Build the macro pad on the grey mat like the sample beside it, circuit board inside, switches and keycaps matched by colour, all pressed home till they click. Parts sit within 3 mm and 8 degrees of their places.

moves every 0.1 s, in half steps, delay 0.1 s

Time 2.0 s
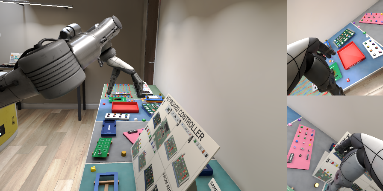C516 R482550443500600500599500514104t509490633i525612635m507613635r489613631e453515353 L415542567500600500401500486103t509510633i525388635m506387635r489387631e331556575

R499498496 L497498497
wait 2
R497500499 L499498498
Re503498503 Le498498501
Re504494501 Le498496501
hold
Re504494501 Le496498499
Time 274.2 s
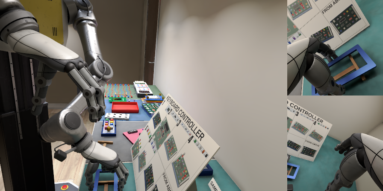C516 R466531338505600500599495487104t509490633i525612635m507613635r489613631e360452319 L477606375502600500401502485070t511493634i526407636m507407635r489455563e454535459

L491448549e571484535
L484452577502500499500e570494557
L480464598e554510572
L477480607502500499500e536524583
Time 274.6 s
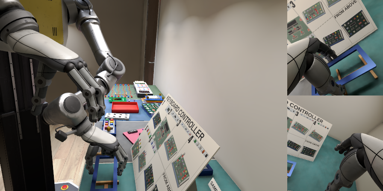C516 R466532338505600500599495487104t509490633i525612635m507613635r489613631e360452319 L475597384503600500401503485070t511493634i526407636m507407635r489455562e466534467

L476490610501500497500e524528585
L476488610e520526584
L478484604e518520578
L483482586502500499500e549476545
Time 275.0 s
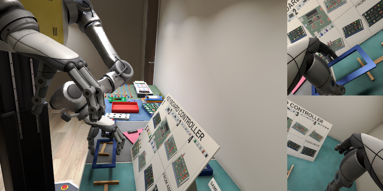C516 R466531338505600500599495487104t509490633i525612635m507613635r489613631e360452319 L471594405504600499401504486070t511493634i526407636m507407635r489454562e472539485

L486484564e569442510
L496488537504498499500e551450493
L499496515
hold
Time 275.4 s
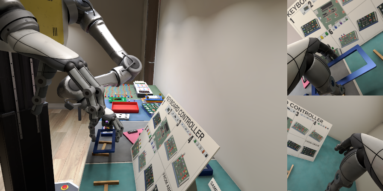C516 R466531338505600500599495487104t509490633i525612635m507613635r489613631e360452319 L468591419506600500401505486070t511493634i526407636m507407635r489454562e482533491

hold
hold
R499496504 Le508492493
Re503508501 Le520484485
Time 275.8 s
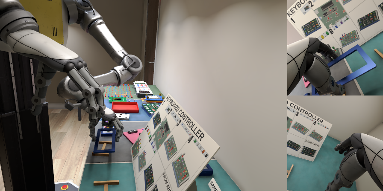C516 R466531338505600500599495487104t509490633i525612635m507613635r489613631e360452319 L468591419505600501401505485070t511493634i526407636m507407635r489454562e483532490

Re500514500 L501496502e529480480
Re498520501 Le533478474
R499496504e496522501 Le535476471
Re496524501 Le535478471
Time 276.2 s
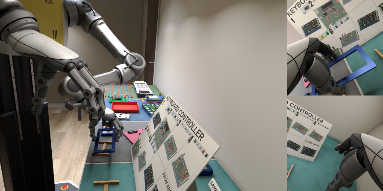C516 R466532338505600500599495487104t509490633i525612635m507613635r489613631e360454319 L468591419505600501401505485070t511493634i526407636m507407635r489454562e487529487

Re496526501 Le531480473
Re496528501 Le527482474
Re497528503 Le523484475
Re497528503 Le522488478
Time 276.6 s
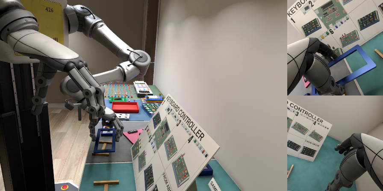C516 R466531338505600500599495487104t509490633i525612635m507613635r489613631e358459319 L468591419505600501401505485070t511493634i526407636m507407635r489454562e494525482

Re499528503 L499498503e517492482
Re499526503 Le514494485
R499498503e501520502 L499498503e511494488
Re503516501 Le505496490
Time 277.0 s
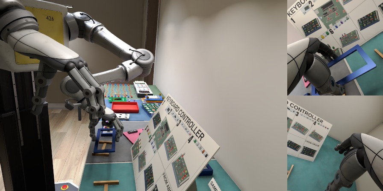C516 R466531338505600500599495487104t509490633i525612635m507613635r489613631e356464320 L468591419505600501401505485070t511493634i526407636m507407635r489454562e497524478

hold
hold
hold
L499500503
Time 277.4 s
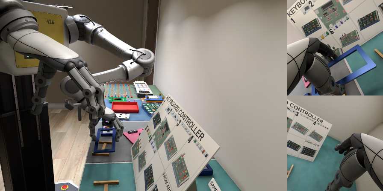C516 R466531338505600500599495487104t509490633i525612635m507613635r489613631e356466320 L468591419505600501401505485070t511493634i526407636m507407635r489454562e498523477

hold
hold
L506466506500504500500e515468501
L517432511500508500500e529432505
L523402513500510500500e537386502
